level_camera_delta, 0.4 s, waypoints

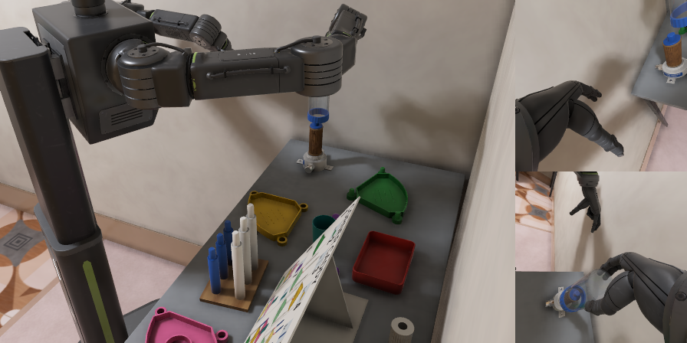R 149 520 1207, 1 100 0, -39 0 92, 50, tips 13 8 104, 20 71 105, 5 70 105, -8 36 47, -18 35 43. L -68 593 1370, 0 100 0, -82 0 -57, 81, tips 13 11 103, 20 -89 104, 5 -89 105, -9 -34 56, -18 -32 50. Base. Camera 810, -2 55 83, 100 3 0

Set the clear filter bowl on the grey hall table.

R498505453500542501486t502529494i499484498m500487497r500500500l500499501 L500500500500501500500t500500500r500500500l500500500 B500500500
